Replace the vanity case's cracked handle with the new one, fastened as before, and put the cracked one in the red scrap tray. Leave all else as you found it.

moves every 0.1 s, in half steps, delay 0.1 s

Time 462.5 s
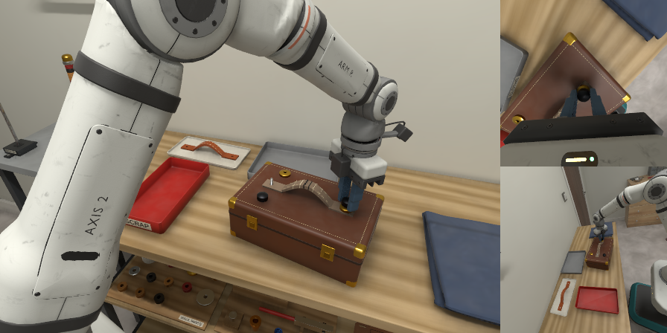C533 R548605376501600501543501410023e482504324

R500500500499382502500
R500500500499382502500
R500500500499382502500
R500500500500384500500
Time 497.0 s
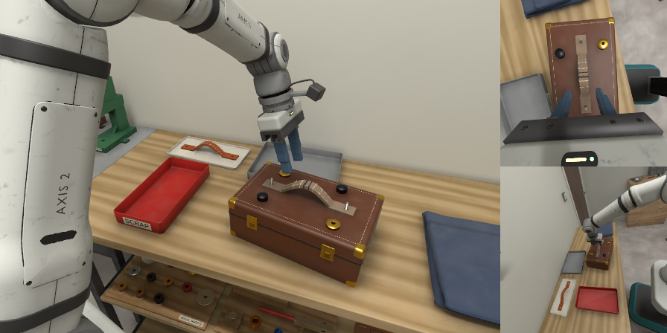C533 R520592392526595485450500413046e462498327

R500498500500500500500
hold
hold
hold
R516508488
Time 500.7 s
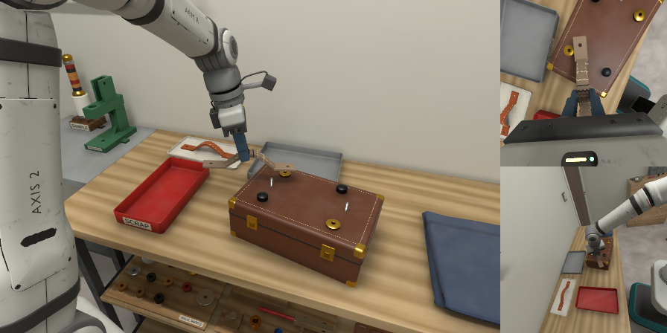C533 R492591400521598501510499400021e451494321

R431512528503460504500
R431514525503462502500
R431516525503462502500
R432516526502462501500
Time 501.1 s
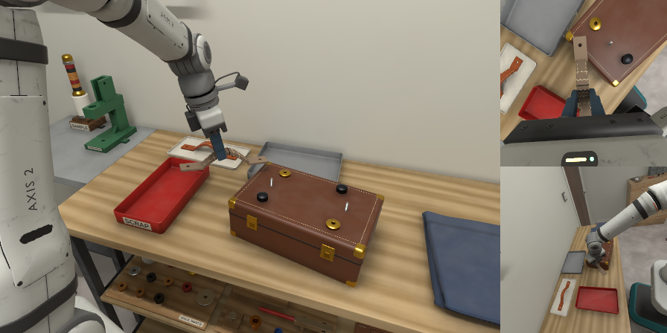C533 R478593406518598507537500407021e447493321

R432518526503462499500
R433520524503462499500
R433524524504460500500
R433526524504460500500
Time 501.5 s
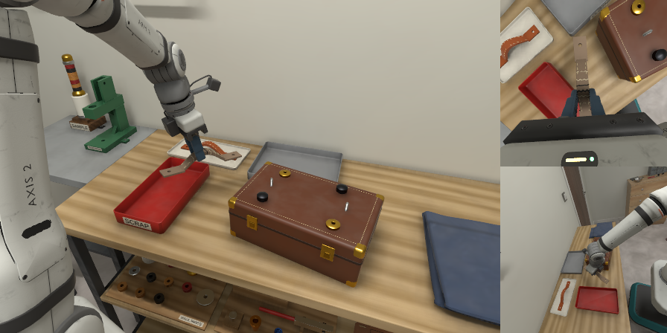C533 R464597411516598514561501420021e444494323

R433528524504462497500
R434530523505462496500
R438532525505462496500
R442538522505462496500
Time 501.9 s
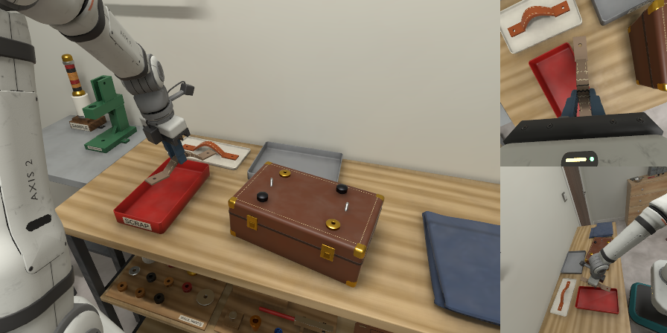C533 R450603416513597520580502440021e441495327

R444544521505464496500
R451550518505466496500
R466548511504476497500
R483542506503488499500
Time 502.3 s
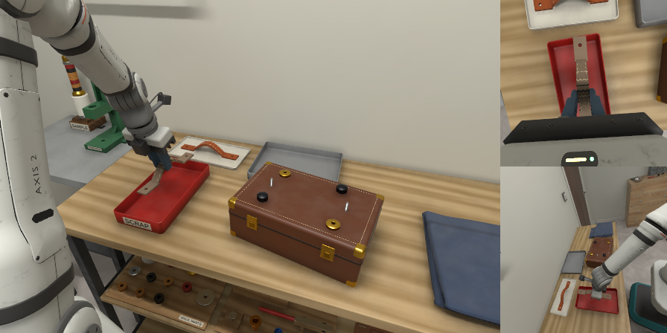C533 R438612421510596527593500463021e437497333

R492524502
hold
hold
hold
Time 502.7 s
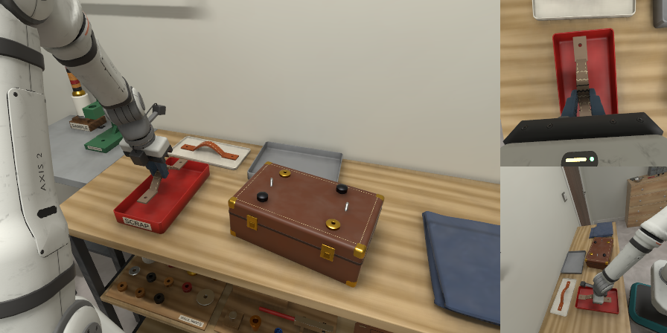C533 R436618421509595528595500468021e436499337

hold
R500518500
R500536500
R499548502
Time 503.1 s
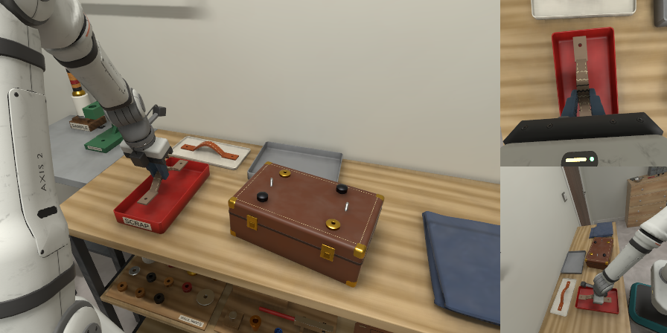C533 R436620421509596528595500468021e436500337

R500546500
R500538500
R500528500
hold
